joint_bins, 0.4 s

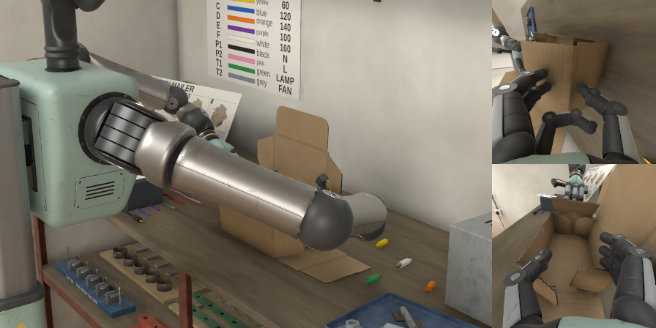R joints 58 54 -78 90 -24 47 126, 553 -92 945, 2 98 -19, 98 2 21, 75, tips 0 -45 146, 23 48 147, 0 48 147, -23 51 146. L joints 97 56 -118 97 -23 39 58, 549 137 938, 0 -82 -57, -1 57 -82, 43, tips 0 16 145, 23 -48 145, 0 -44 146, -23 22 97. Torso joints 713. Base. Camera -546 -1417 1591, 56 77 -30, 81 -59 -1

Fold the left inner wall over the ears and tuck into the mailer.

128 128 128 128 128 128 128 161 128 128 128 128 128 128 128 128 128 128 128 128 146 110 124 135 98 105 134 88 128 128 128 128 132 130 128 127 129 128 128 128 128 128 128 128
